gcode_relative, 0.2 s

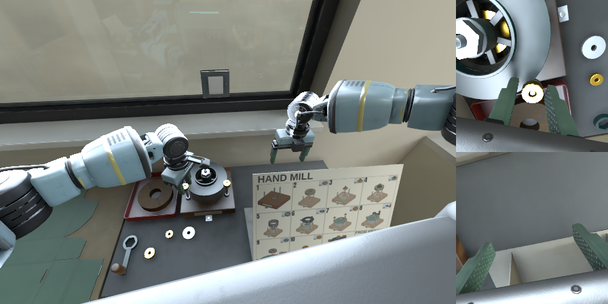R 490 -319 963, -1 -1 -100, -11 -99 1, 98. L 482 55 916, 0 0 -100, -83 55 0, 34. Base. Head -12 45. Camera 105 -17 1436, 69 -15 -71, -21 -98 0

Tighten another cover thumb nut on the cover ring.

T2 G91 G1 X0.0 Y0.0 Z0.0 A0.0 B0.0 C24.6 S34.0
